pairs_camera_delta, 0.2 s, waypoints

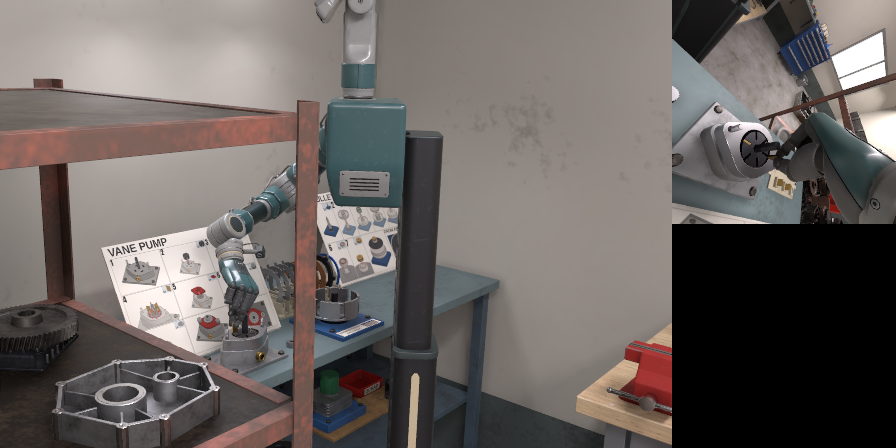R -228 222 1674, -25 97 -7, 69 13 -72, 0, tips 16 37 125, 17 50 125, 6 45 63, -10 43 56, -22 42 51. Base. Camera 706, 3 -97 -23

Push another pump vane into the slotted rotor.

position x=+4 y=+3 z=+1 rotation rx=-1.1 ry=-0.4 rz=-0.7 grip=+1 thumb thumb_x=+3 thumb_y=+14 thumb_z=-4 index index_x=+1 index_y=-5 index_z=-2 middle middle_x=+0 middle_y=+0 middle_z=+0 ring ring_x=+0 ring_y=+0 ring_z=+0 little little_x=+1 little_y=-1 little_z=+0
